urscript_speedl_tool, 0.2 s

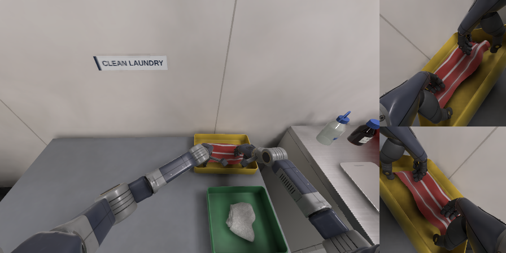R 262 680 452, -2 100 7, -32 -7 95, 51, tips 15 14 124, 21 80 125, 4 80 125, -12 81 122, -28 83 110. L 90 681 455, 3 100 6, -36 7 -93, 51, tips 15 -14 124, 21 -80 125, 4 -80 125, -13 -80 122, -28 -83 110. Base. Head 0 44. Camera 707, 0 70 72, 100 0 0

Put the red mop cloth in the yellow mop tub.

speedl(in_tool([0.003, 0.000, -0.081, 0.04, 0.02, 0.00]), a=5) # right
rq_move(105) # right
set_thumb([0.000, -0.007, 0.000]) # right
set_index([0.000, 0.008, 0.000]) # right
set_middle([0.000, 0.008, 0.000]) # right
set_ring([0.000, 0.005, 0.000]) # right
set_little([0.000, 0.009, -0.002]) # right
speedl(in_tool([0.002, 0.001, -0.083, -0.05, 0.01, 0.00]), a=5) # left
rq_move(105) # left
set_thumb([0.000, 0.008, 0.000]) # left
set_index([0.000, -0.008, 0.000]) # left
set_middle([0.000, -0.008, 0.000]) # left
set_ring([0.000, -0.006, 0.000]) # left
set_little([0.000, -0.009, 0.000]) # left
set_base([0.000, 0.000, 0.00])
set_head([0.00, 0.00])
